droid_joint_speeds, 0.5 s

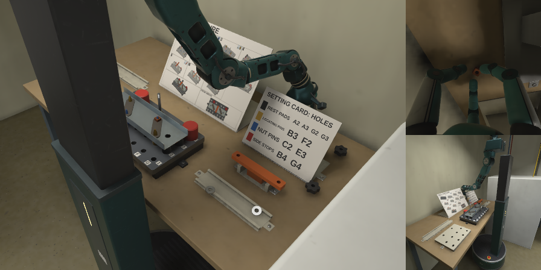R joints 9 24 62 -26 -54 -137, 554 -121 29, -1 -1 -100, -73 68 0, 30, tips 0 -23 153, 20 12 152, -20 11 153. Torso joints 824. Base. Camera -324 -593 776, 51 55 -66, 74 -67 1

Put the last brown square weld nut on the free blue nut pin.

[0.00, 0.03, -0.15, -0.04, 0.11, 0.07, 0.80, 0.000, 0.000, 0.000, 0.000, 0.000, 0.000, 0.000, 0.000, 0.000, 0.000, 0.000, 0.000, 0.000]
